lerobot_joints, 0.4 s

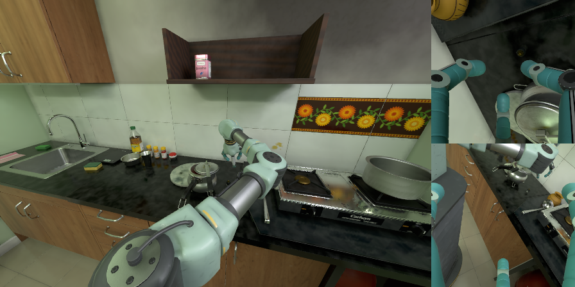R joints 57 44 -13 127 -81 91 -124, 330 -107 403, -12 94 -32, 99 8 -13, 142, tips 0 -82 147, 71 41 147, -71 41 147. L joints 90 11 79 75 78 105 121, 528 632 204, 32 21 -92, -47 -81 -34, 50, tips 0 33 147, 29 -16 147, -29 -16 147. Torso joints 455. Camera 75 79 617, 48 78 -40, 85 -52 0
{"right_j1.pos": 57.1, "right_j2.pos": 44.3, "right_j3.pos": -13.2, "right_j4.pos": 126.8, "right_j5.pos": -80.6, "right_j6.pos": 91.5, "right_j7.pos": -123.9, "right_grip.pos": 100, "right_thumb_x.pos": 0.0, "right_thumb_y.pos": -81.8, "right_thumb_z.pos": 146.7, "right_index_x.pos": 70.7, "right_index_y.pos": 40.8, "right_index_z.pos": 146.7, "right_middle_x.pos": -70.7, "right_middle_y.pos": 40.8, "right_middle_z.pos": 146.7, "left_j1.pos": 89.7, "left_j2.pos": 10.7, "left_j3.pos": 78.8, "left_j4.pos": 74.8, "left_j5.pos": 78.1, "left_j6.pos": 105.0, "left_j7.pos": 121.3, "left_grip.pos": 35, "left_thumb_x.pos": 0.0, "left_thumb_y.pos": 33.0, "left_thumb_z.pos": 146.8, "left_index_x.pos": 28.5, "left_index_y.pos": -16.3, "left_index_z.pos": 146.5, "left_middle_x.pos": -28.5, "left_middle_y.pos": -16.2, "left_middle_z.pos": 146.6, "t1.pos": 455.3}

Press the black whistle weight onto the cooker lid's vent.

{"right_j1.pos": 57.1, "right_j2.pos": 44.3, "right_j3.pos": -13.2, "right_j4.pos": 126.8, "right_j5.pos": -80.6, "right_j6.pos": 91.5, "right_j7.pos": -123.9, "right_grip.pos": 100, "right_thumb_x.pos": 0.0, "right_thumb_y.pos": -81.8, "right_thumb_z.pos": 146.7, "right_index_x.pos": 70.7, "right_index_y.pos": 40.8, "right_index_z.pos": 146.8, "right_middle_x.pos": -70.7, "right_middle_y.pos": 40.8, "right_middle_z.pos": 146.8, "left_j1.pos": 79.8, "left_j2.pos": 16.9, "left_j3.pos": 80.0, "left_j4.pos": 58.4, "left_j5.pos": 83.9, "left_j6.pos": 97.7, "left_j7.pos": 122.4, "left_grip.pos": 35, "left_thumb_x.pos": 0.0, "left_thumb_y.pos": 33.3, "left_thumb_z.pos": 146.9, "left_index_x.pos": 28.8, "left_index_y.pos": -16.2, "left_index_z.pos": 146.7, "left_middle_x.pos": -28.8, "left_middle_y.pos": -16.1, "left_middle_z.pos": 146.7, "t1.pos": 455.3}
